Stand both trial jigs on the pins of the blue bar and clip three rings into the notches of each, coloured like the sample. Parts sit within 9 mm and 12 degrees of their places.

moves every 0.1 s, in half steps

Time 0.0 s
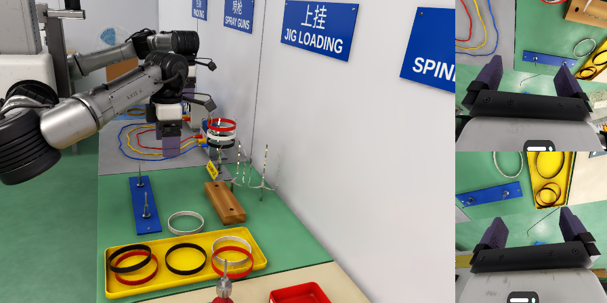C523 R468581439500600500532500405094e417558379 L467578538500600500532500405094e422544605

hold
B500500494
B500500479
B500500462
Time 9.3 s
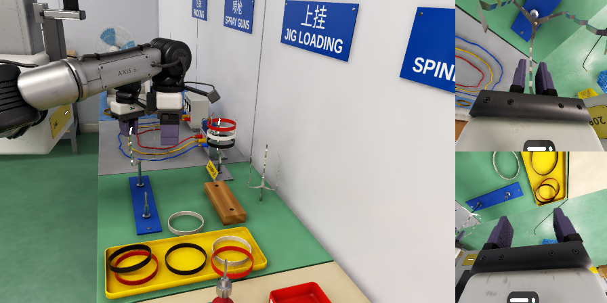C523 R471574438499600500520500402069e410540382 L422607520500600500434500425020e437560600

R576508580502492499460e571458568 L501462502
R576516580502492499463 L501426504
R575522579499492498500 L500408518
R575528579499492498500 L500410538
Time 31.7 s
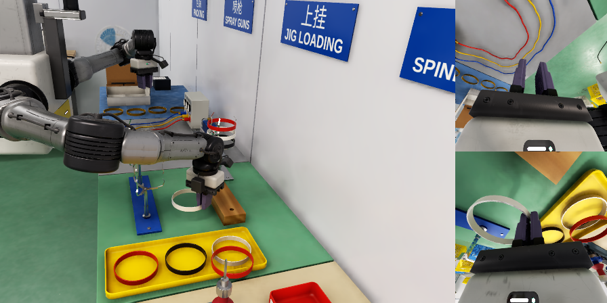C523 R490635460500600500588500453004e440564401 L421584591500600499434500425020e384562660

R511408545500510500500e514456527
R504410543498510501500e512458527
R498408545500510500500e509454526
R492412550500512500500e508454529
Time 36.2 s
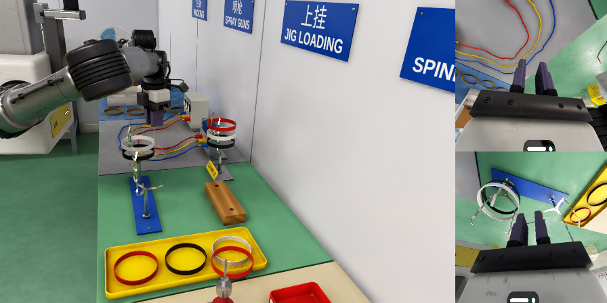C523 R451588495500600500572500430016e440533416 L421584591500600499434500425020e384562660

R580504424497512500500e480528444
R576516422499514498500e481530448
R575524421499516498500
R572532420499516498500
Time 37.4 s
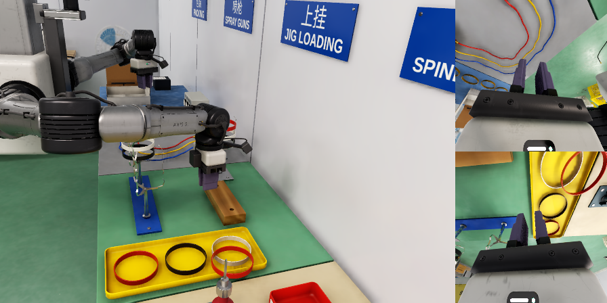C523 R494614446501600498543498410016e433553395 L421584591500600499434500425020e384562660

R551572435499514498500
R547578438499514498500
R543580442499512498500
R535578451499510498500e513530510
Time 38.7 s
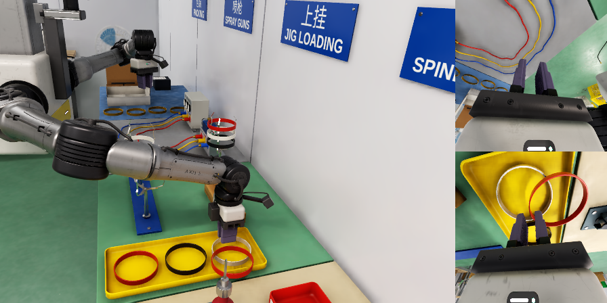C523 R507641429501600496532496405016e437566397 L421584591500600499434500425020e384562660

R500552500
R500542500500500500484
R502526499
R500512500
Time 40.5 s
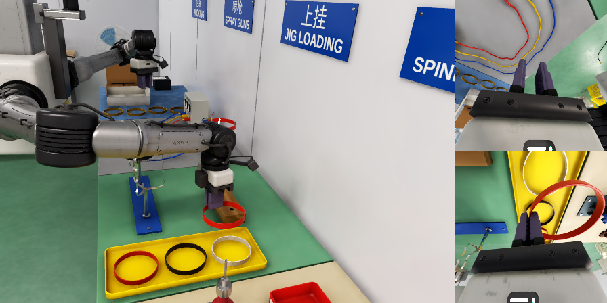C523 R496618439502600497552497415004e431558392 L421584591500600499434500425020e384562660

R448416550501466502500e484464493
R442422552501466502500e482460494
R439428555500464503500
R436434560500462503500
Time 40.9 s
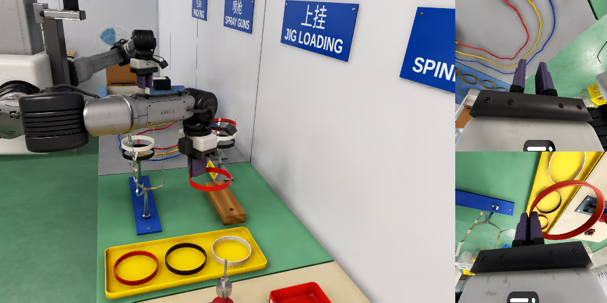C523 R485603448502600498570497429004e428550391 L421584591500600499434500425020e384562660

R432438566501462502500
R431446567501462502500
R428452570501460502500
R426462571500460503500e509470521
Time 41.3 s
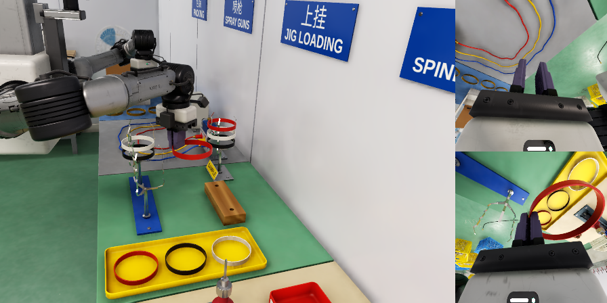C523 R468590464502600499589498455004e427545393 L421584591500600499434500425020e384562660

R423468573500462503500e513466528
R421474575501462502500e517468533
R421480577503462503500e520470538
R421488577503464503500e525470547
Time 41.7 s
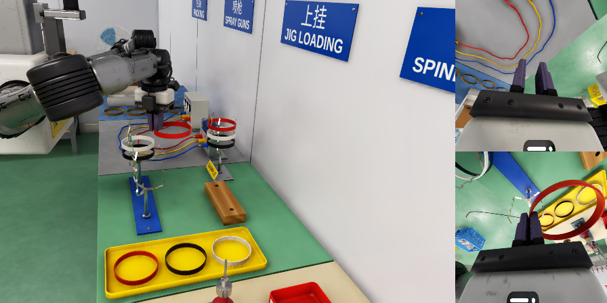C523 R454585478501600499597498478004e431538400 L421584591500600499434500425020e384562660

R418494577501464502500e529470554
R417500578501466502500e531470563
R417506578501468502500e534472573
R418512577501470502500e536474582
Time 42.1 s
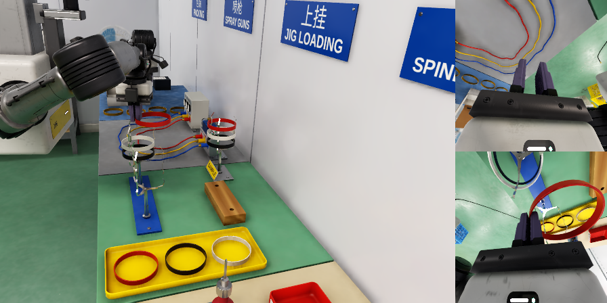C523 R436584494501600499600499503004e437531413 L421584591500600499434500425020e384562660

R421518577503472503500e534474589
R431522567501478504500
R443522554501484502500
R467516532501490502500
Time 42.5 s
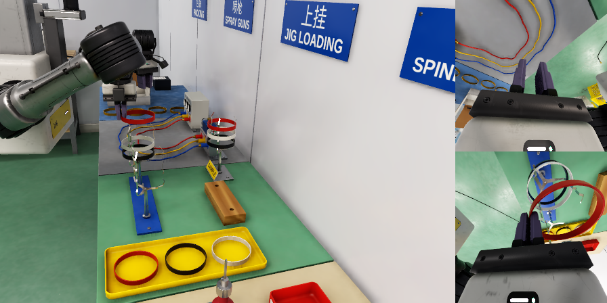C523 R421588508500600500598500519004e443526430 L421584591500600499434500425020e384562660

hold
R498500501
R500500500
R500502500
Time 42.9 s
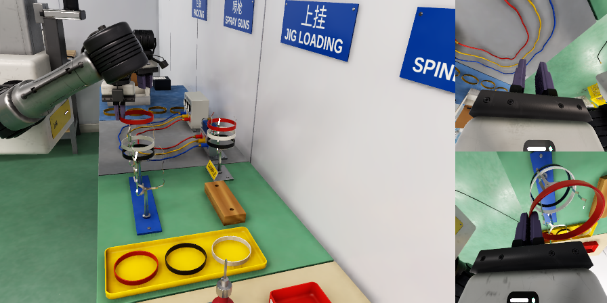C523 R420589509500600500598500521004e444527432 L421584591500600499434500425020e384562660

R501514502
R502526499
R502540499500498500500
R500546497500496500500
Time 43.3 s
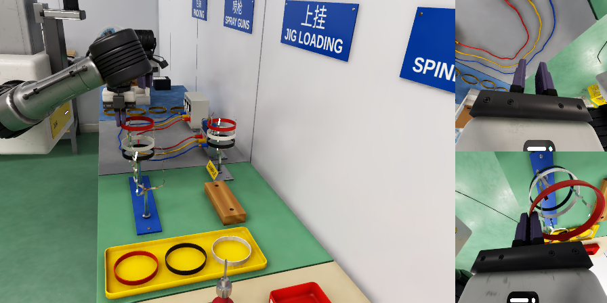C523 R420596509500600500598500522004e445530433 L421584591500600499434500425020e384562660

R500544497500492500500
R501538494500488500500
R501528494500488500500
R502520496500492500512
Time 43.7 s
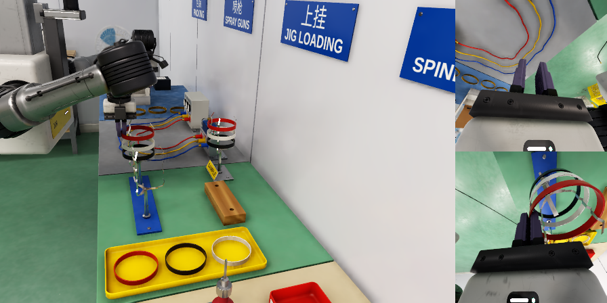C523 R420603508500600500596500529004e448535434 L421584591500600499434500425020e384562660

R502510499500496500500
hold
hold
hold
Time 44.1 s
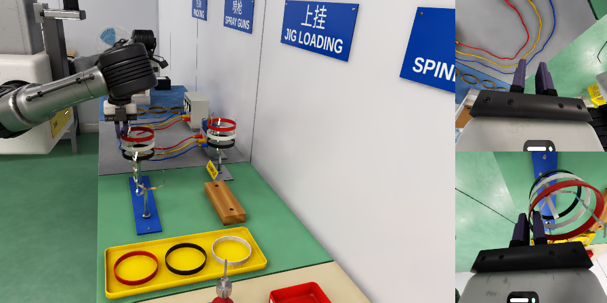C523 R420604508500600500595500530015e449536434 L421584591500600499434500425020e384562660

hold
hold
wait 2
R500462500e485472491
R503426497e472456479
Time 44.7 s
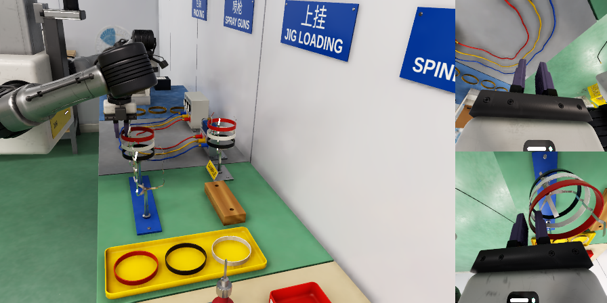C523 R420601508499600500595501530016e448534433 L421584591500600499434500425020e384562660

R522420477500496500500e467470450
R542436453500494500500
R558448435500492500500
R564462427500490500500
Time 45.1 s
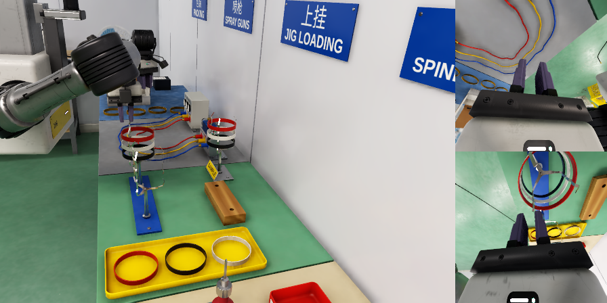C523 R428586499500600500594500534016e440531419 L421584591500600499434500425020e384562660

R569470423500490500500
R572476420500488500500e461530424
R573486419497488500500e463530432
R573494419497486500500e466534440
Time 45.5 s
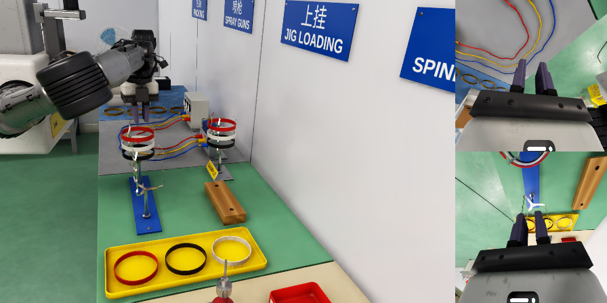C523 R443581482499600501591500542016e432538401 L421584591500600499434500425020e384562660

R573504419499486498500e470538447
R573514419499486498500e472540453
R572528420499486498500e476540461
R570538425500486500500e480538470
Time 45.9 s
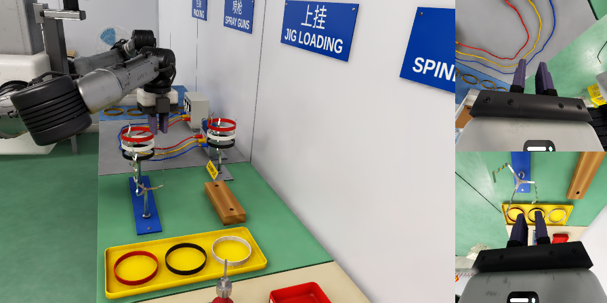C523 R457583467499600500586500550016e426547391 L421584591500600499434500425020e384562660

R567550427499486498500
R564562432499484498500
R557572438499484498500
R554580443499486498500
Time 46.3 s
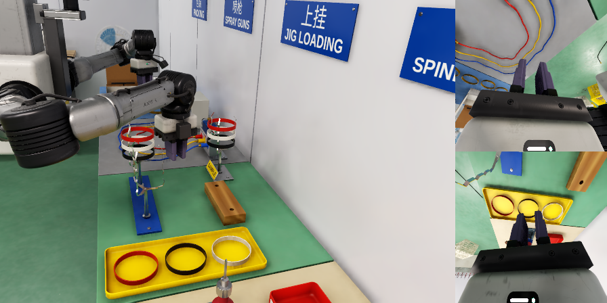C523 R471594452499600500580500560016e423555386 L421584591500600499434500425020e384562660

R548586448499486498500
R544590453500486500500e502532496
R540594457500486500500e504530499
R538598461499488498500e506530501
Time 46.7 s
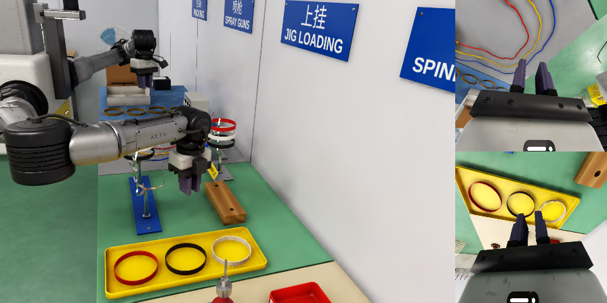C523 R481612441499600500574501568016e423562384 L421584591500600499434500425020e384562660

R533602465500490497500e507532502
R529602469500490497500e509530505
R524592475499490498500
R519576482499492498500
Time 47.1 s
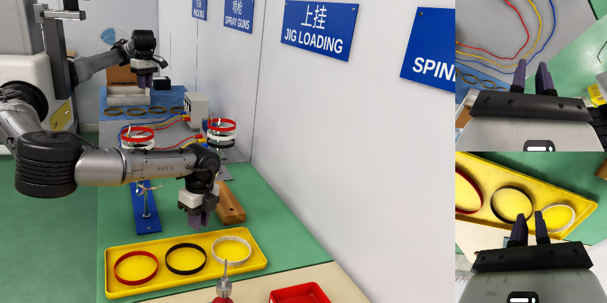C523 R488635433499600500567500574016e425569386 L421584591500600499434500425020e384563660

R511544491
R502516496
hold
hold
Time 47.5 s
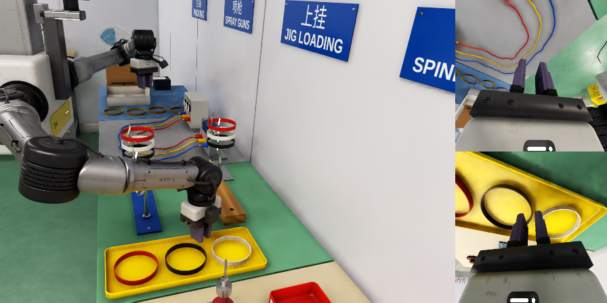C523 R490641432500600500566500575016e426571386 L421584591500600499434500425020e384562660

R501524502
R500546500
R498552501
R500542500500500500484
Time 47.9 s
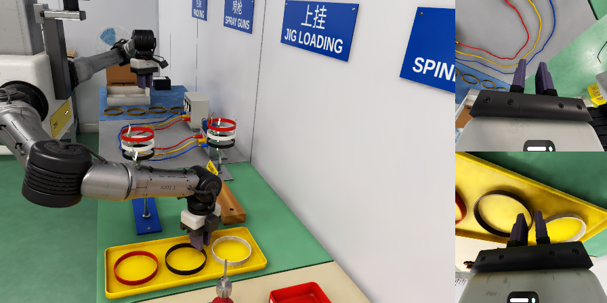C523 R489648432500600500566500575016e427574387 L421584591500600499434500425020e384563660

R500526500
R500512500
hold
hold
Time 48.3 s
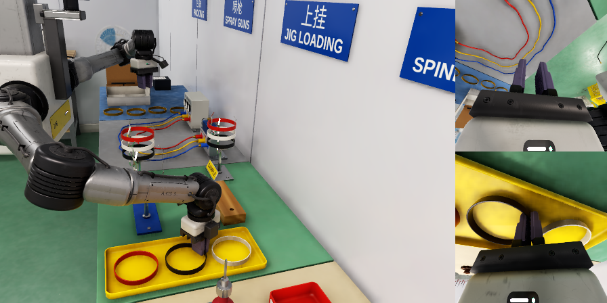C523 R490652432500600500566500575005e428576388 L421584591500600499434500425020e384562660

hold
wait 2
R498464501
R497426505500498500500e488470489
R490406510500494500500e487462490
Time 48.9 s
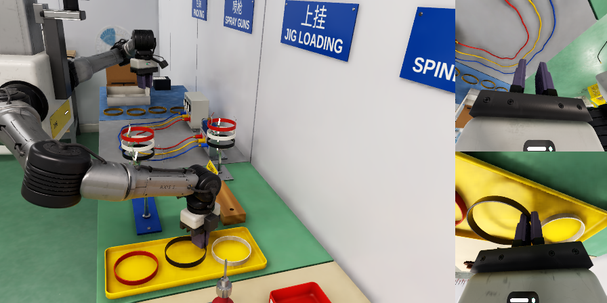C523 R489644433500600500566500575005e426573386 L421584591500600499434500425020e384562660

R484402518500490500500e487462490
R479402525498486501500
R477402526500484503500
R476404530501484502500
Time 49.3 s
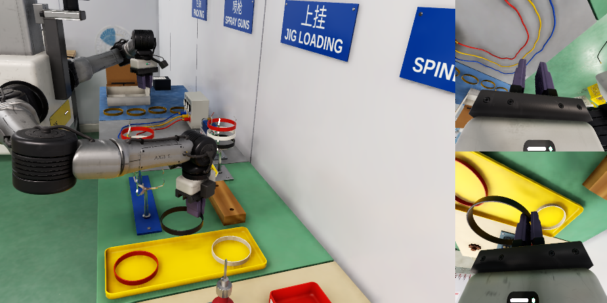C523 R485623437500600500558500581005e424565385 L421584591500600499434500425020e384562660

R474406532500484500500
R469408535500482500500e497464503
R466410541500482500500e501460507
R464414545500482500500
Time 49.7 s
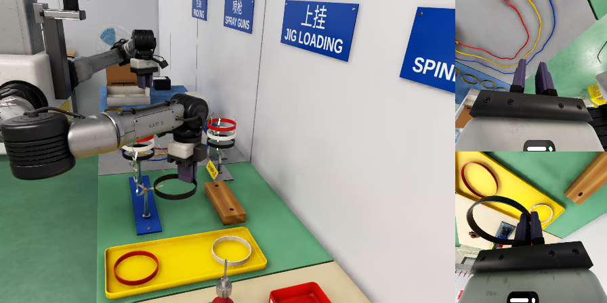C523 R479605444500600500549500587005e423558385 L421584591500600499434500425020e384562660

R460420549500482503500
R453428554500482503500
R448436560500482500500
R442448568500482500500
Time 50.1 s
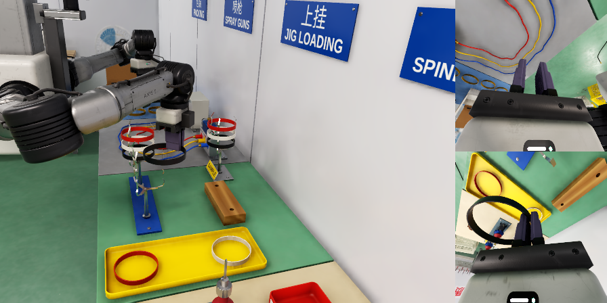C523 R470588455500600500536500593005e425551388 L421584591500600499434500425020e384562660

R439466573501484502500e519468526
R438492576501484502500e524470532
R439516573500486500500
R445534563500490500500
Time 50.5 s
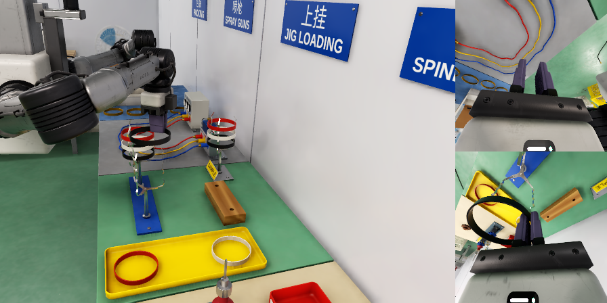C523 R455584472500600499523500597005e430545395 L421584591500600499434500425020e384562660

R458540550501492502500
R479528528
R494510508
hold
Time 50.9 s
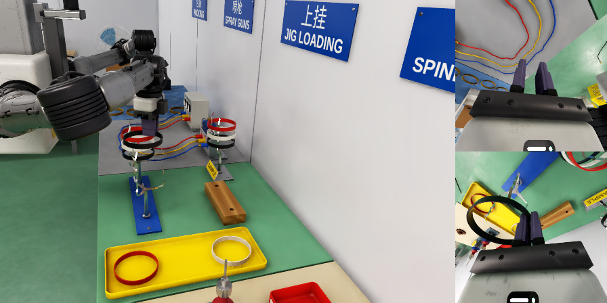C523 R449589479500600500520500598005e434546399 L421584591500600499434500425020e384562660

hold
R502514499
R502528496
R500540497
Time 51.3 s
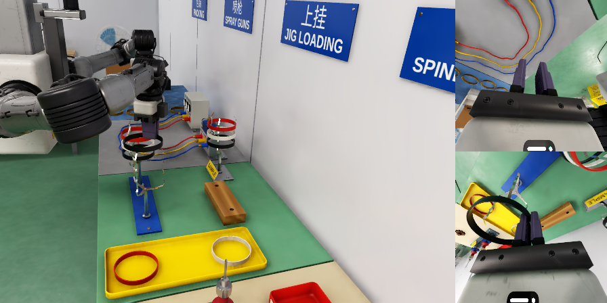C523 R449592478500600500520500598005e434548398 L421584591500600499434500425020e384562660

R500548500
R500550503e506516501
R500550503
R500548500
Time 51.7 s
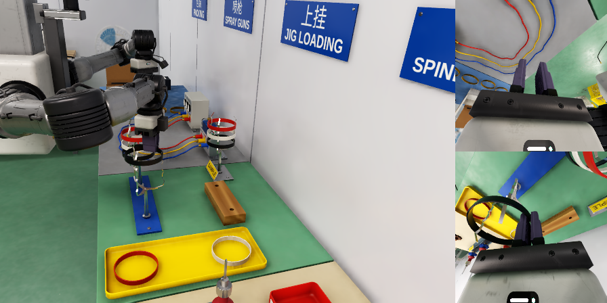C523 R449602479500600500520500598005e435552398 L421584591500600499434500425020e384562660

R500544500
R502540509496500501500
R504538517488500502500
R504534515478500505500
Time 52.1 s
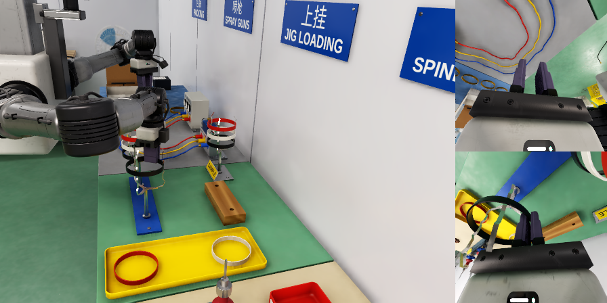C523 R450612480499600496520504598005e439556402 L421584591500600499434500425020e384562660

R501530507471500506500
R499528498471500506500
R497528490475500505500e521496535
R495522481483500504500
